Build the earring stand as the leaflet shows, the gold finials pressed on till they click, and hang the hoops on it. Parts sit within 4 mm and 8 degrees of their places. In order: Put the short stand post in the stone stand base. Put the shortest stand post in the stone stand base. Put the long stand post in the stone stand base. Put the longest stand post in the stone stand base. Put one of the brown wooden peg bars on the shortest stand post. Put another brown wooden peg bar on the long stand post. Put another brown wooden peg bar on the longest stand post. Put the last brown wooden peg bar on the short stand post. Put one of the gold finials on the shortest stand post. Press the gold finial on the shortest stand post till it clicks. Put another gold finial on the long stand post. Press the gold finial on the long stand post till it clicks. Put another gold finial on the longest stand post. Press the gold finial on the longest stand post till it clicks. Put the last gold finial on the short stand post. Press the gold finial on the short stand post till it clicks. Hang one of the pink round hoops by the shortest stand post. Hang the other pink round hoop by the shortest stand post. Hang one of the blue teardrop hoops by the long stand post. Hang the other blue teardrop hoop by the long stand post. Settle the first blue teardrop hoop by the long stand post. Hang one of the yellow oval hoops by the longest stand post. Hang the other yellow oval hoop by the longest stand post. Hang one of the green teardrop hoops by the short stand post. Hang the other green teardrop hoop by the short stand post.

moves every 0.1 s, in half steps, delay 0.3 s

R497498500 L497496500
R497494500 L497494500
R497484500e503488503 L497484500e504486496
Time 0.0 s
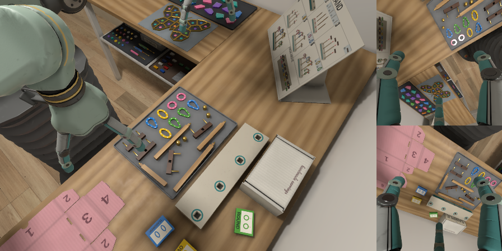C559 R455602298500600500567500574142t500418647i571541647m429541647e397555258 L508595393500600500433500426142t500582647i571459647m429459647e469529452

R497468500e501472501 L496468501e504472496
R496452501e501456501 L496452501e504454496
R494438500e501444501 L496438501e503444494
R494430500e501438504 L494430500e502438493
R496434498e501440504 L496432498e502440493
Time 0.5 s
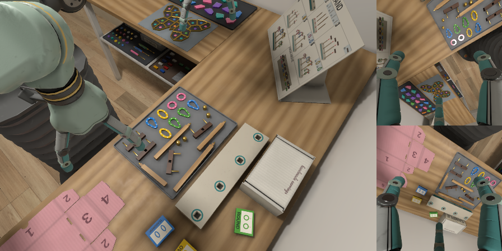C559 R455600298500600500567500574142t500418647i571541647m429541647e397553259 L508594393500600500433500426142t500582647i571459647m429459647e469527452

R497442500e503446503 L497440500e503444494
R497444500e503448503 L497442500e503446494
R497446500e503450503 L497446500e504448496
R497444500e503448503 L497444500e504448496
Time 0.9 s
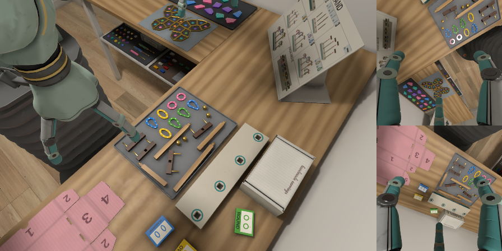C559 R455590298500600500567500574142t500418647i571541647m429541647e397543259 L508583393500600500433500426142t500582647i571459647m429459647e468517451

R496446501e503448500 L497446500e504448496
R496446501e503448500 L496446501e506448495
R496446501e503450500 L496446501e506446495
R497446500e503448500 L494444500e506446495
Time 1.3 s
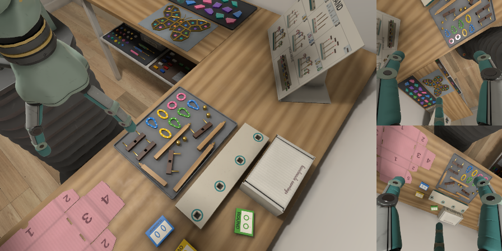C559 R455581298500600500567500574142t500418647i571541647m429541647e397534259 L508574393500600500433500426142t500582647i571459647m429459647e468509451

R497444500e503448500 L496442498e506446495
R496448498e503450500 L496446498e507448496
R494458500e504458499 L497458500e509454498
hold
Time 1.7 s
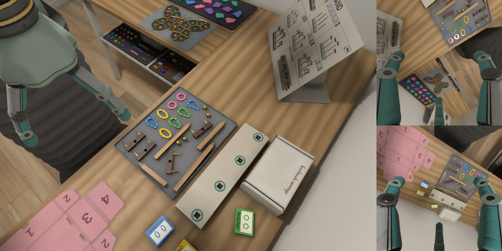C559 R455572298500600500567500574142t500418647i571541647m429541647e397525259 L508565393500600500433500426142t500582647i571459647m429459647e468500451

R497490500 L496488501
R497498500
hold
hold
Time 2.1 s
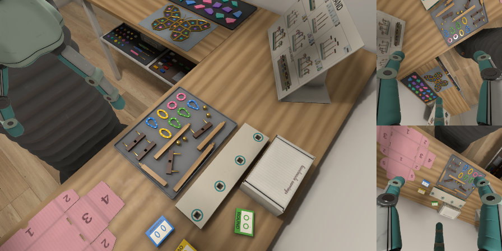C559 R455565298500600500567500574142t500418647i571541647m429541647e397517258 L508558393500600500433500426142t500582647i571459647m429459647e469492452

hold
hold
B500500498
L497496500 B498502487
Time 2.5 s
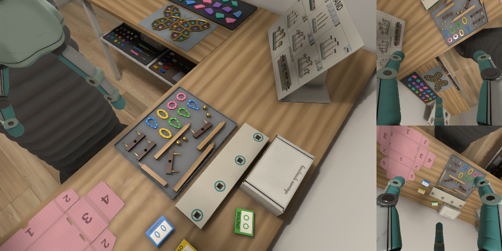C559 R455565298500600500567500574142t500418647i571541647m429541647e397517258 L508558393500600500433500426142t500582647i571459647m429459647e469492452

B494505470
B491508452
B489510440
B489512433
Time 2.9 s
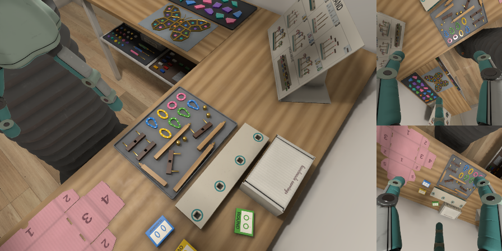C559 R453565297500600500569500572142t500418647i571541647m429541647e396517258 L509558391500600500431500427142t500582647i571459647m429459647e469491451

B489512434
B490510442
B492507457
B495504475
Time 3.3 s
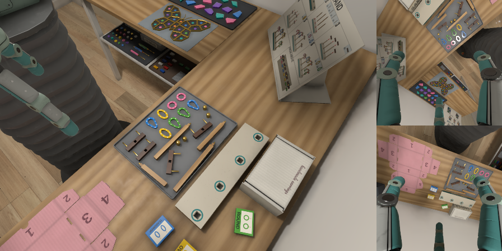C559 R439565290500600500580500560142t500418647i571541647m429541647e378517261 L510558373500600500420500440142t500582647i571459647m429459647e481492440

hold
hold
hold
hold
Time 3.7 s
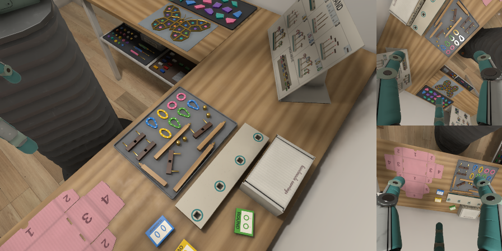C559 R430565286500600500586500551142t500418647i571541647m429541647e364517265 L509558361500600500414500449142t500582647i571459647m429459647e489491428

hold
hold
L508516512494494505500t500492500i493504500m507504500
L522540521488488511500t500488500i489506500m511506500
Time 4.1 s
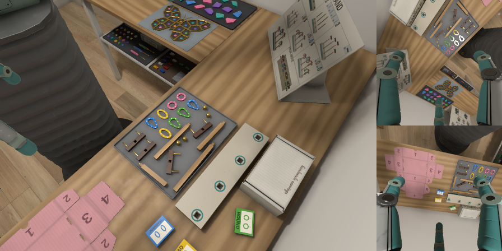C559 R430565286500600500586500551142t500418647i571541647m429541647e364517265 L509558361500600500414500449142t500582647i571459647m429459647e488491428

L534568531482480519500t500489500i490506500m510506500
L539586537478476523500t500491500i491505500m509505500
L535602536475474526500t500494500i490506500m510506500
L528610531472474526500t500495500i490506500m510506500
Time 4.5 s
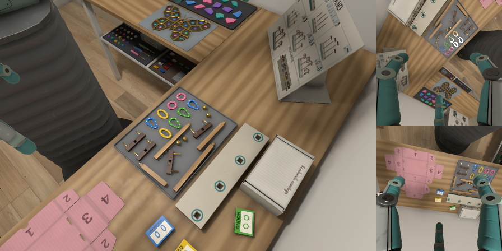C559 R430565286500600500586500551142t500418647i571541647m429541647e364517265 L511562363496600496416495446129t500573647i563464647m437464647e490495431

R494498500 L516616521469476525500t500495500i491505500m509505500
L506616513469476525500t500493500i490506500m510506500
L497618506469476523500t500492500i490506500m510506500
L493616501471474521500t500492500i490506500m510506500
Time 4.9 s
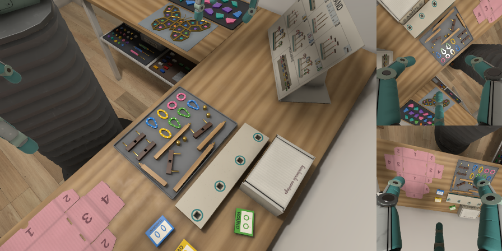C559 R430565286500600500586500551142t500418647i571541647m429541647e364517265 L518579368483596480427474436106t500565647i552470647m448470647e495514441

L490614495469472520500t500492500i490506500m510506500
L491610490469470517500t500492500i490506500m510506500
L491604484471468516500t500491500i489506500m511506500
L490600480473466511500t500490500i489506500m511506500
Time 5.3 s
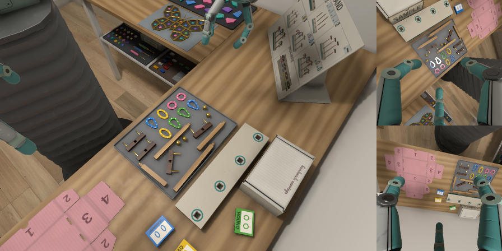C559 R430565286500600500586500551142t500418647i571541647m429541647e363517265 L518598368474588461442453434083t500555647i540477647m460477647e495526447

L490592477477462510500t500488500i489506500m511506500
L490586474478460509500t500488500i489506500m511506500
L493580471483458508500t500487500i495503500m505503500
L496578471487458506500t500487499i495503499m505503499
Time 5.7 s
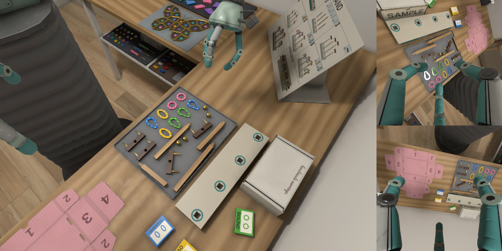C559 R430565286500600500586500551142t500418647i571541647m429541647e363518265 L517616364475577442459437434057t500544647i528484647m472484647e496532448

L498572472491456505500t500490499i498501499m502501499
L500568473494456505500t500491497i486508494m514508494
L501564475500454506500t500498500i499501500m501501500
L502560479504454504500t500493498i491505496m509505496
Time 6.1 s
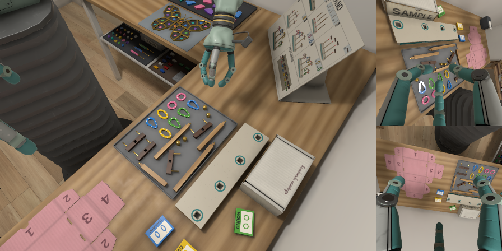C559 R430565286500600500586500551142t500418647i571541647m429541647e363517265 L516630359486570430478429433035t500528647i520488647m480488647e498540446

L501556480508456506500t500481492i480511487m520511487
L499552484512458508500t500500501i501499501m499499501
L499548484515458508500t500505503i510494505m490494505
L498544486519460509500
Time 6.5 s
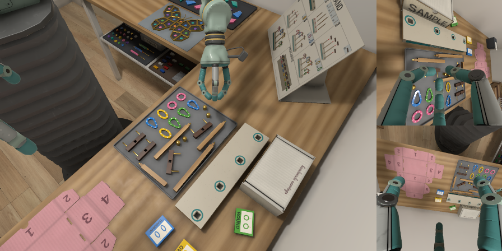C559 R430565286500600500586500551142t500418647i571541647m429541647e363517265 L517641354502570428498428430018t500521645i513493644m487493644e500547443

L494538487524462511500
L492532488525462512500
L489524485526464514500
L488518484528468515500
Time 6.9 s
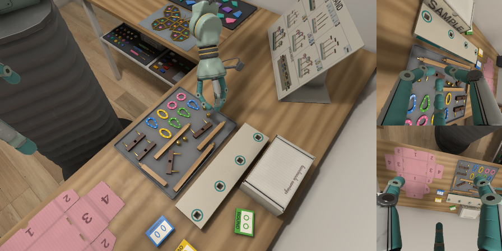C559 R430565286500600500586500551142t500418647i571541647m429541647e363517265 L518649352515576437519435426025t500521646i517490646m483490646e502553438

L489508483530470516500
L490502480532472517500
L493494477533472519500e520510436
L494490473532474520500e520508427
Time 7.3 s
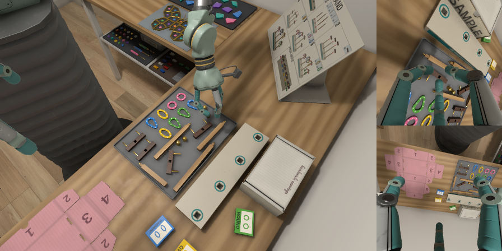C559 R430565286500600500586500551142t500418647i571541647m429541647e363517265 L517654349519586452539449423028t500522646i519489647m481489647e504557432

L499488469532474520500
L500490465533474521500
L503498468531474523500
L503506468531474523500
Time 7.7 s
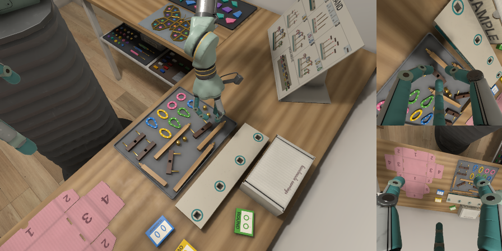C559 R430565286500600500586500551142t500418647i571541647m429541647e363517265 L517654346516595472555468423028t500522646i519489647m481489647e506559423

L501518477527476521500
L498522483522478518500
L496518493514486512500
L497508497
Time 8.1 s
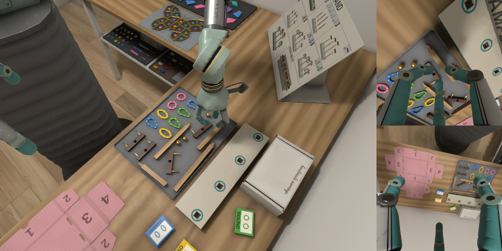C559 R430565286500600500586500551142t500418647i571541647m429541647e363517265 L517655341507599492569489428028t500522646i519489647m481489647e509561410

L497500500501498501500
hold
hold
hold
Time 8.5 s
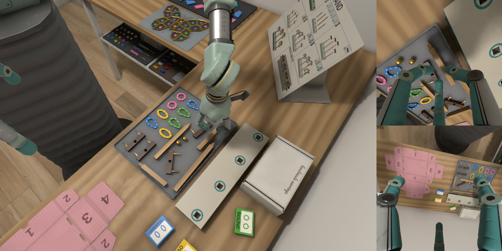C559 R430565286500600500586500551142t500418647i571541647m429541647e363517265 L517658340500600500575500433028t500522646i519489647m481489647e509563401

hold
hold
L497496503
L497494503
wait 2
L496496501
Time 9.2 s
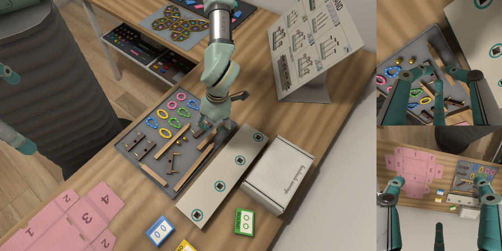C559 R430565286500600500586500551142t500418647i571541647m429541647e363517265 L517658339500600500575500434028t500522646i519489647m481489647e509563401

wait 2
L497512500
L496526498
L496538498
L496540501
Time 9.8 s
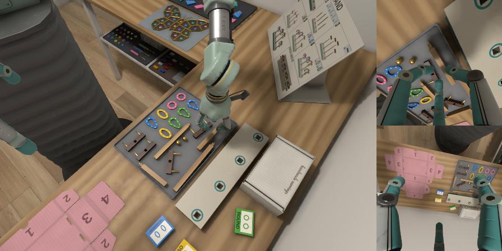C559 R430565286500600500586500551142t500418647i571541647m429541647e363517265 L517658340500600500575500434028t500522646i519489647m481489647e509563401

L497534500
L496530501
L497522500
L496518501
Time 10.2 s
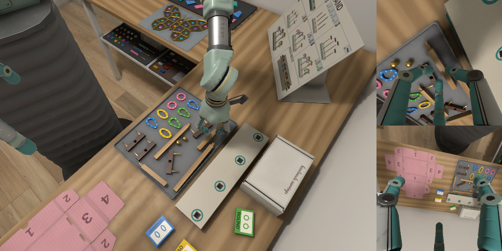C559 R430565286500600500586500551142t500418647i571541647m429541647e363517265 L517663339500600500575500434028t500522646i519489647m481489647e508566399

hold
hold
hold
hold
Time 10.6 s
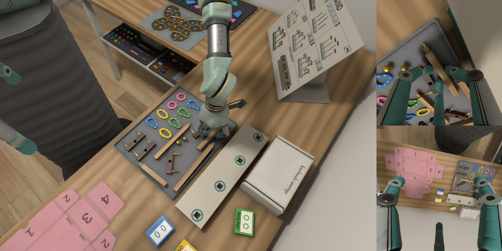C559 R430565286500600500586500551142t500418647i571541647m429541647e363517265 L517668340500600500575500434028t500522646i519489647m481489647e507569397

Lt500495500i496503500m504502500
hold
Lt500496500i497502500m503502500
Lt500498500i498502500
Lt500497500i497502500m501502500
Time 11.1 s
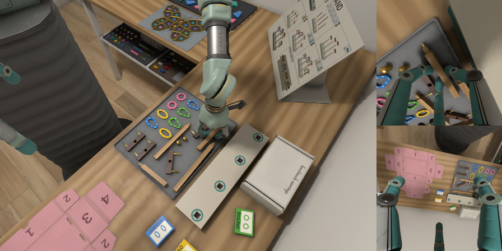C559 R430565286500600500586500551142t500418647i571541647m429541647e363517265 L517669339500600500575500434024t500520647i517490647m483490647e507569397

Lt500496499i497503499m502503499
Lt500495498i496503498m503504499
Li497504498m503504499
Lt500495497i498504497m503505498
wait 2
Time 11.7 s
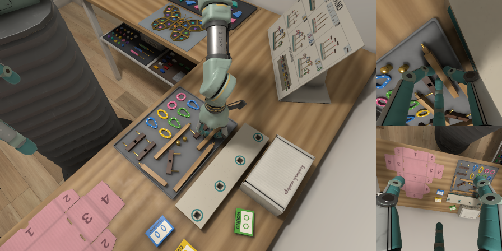C559 R430565286500600500586500551142t500418647i571541647m429541647e363517265 L517669339500600500575500434018t500518647i514491647m485491647e507569397

hold
hold
L497482500
L497468500500502497500
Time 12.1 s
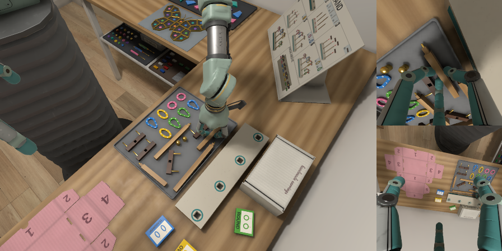C559 R430565286500600500586500551142t500418647i571541647m429541647e363517265 L517669339500600500575500434017t500518647i513492645m486492646e507569397

L497454500499508490500
L494450497499516484500
L493454495500522476500
L492458488500528470500
L492464483499530466500
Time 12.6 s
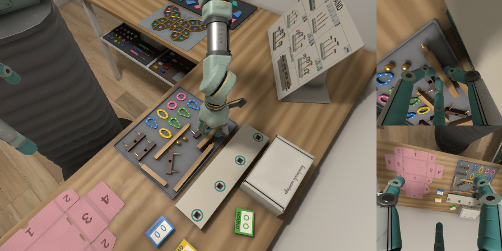C559 R430565286500600500586500551142t500418647i571541647m429541647e363517265 L517665339501600500574499433017t500518647i513492645m486492646e508567398

L493466477497532464500
L492470470497532464500e501496480
L489474464497532464500
L488476457499530463500
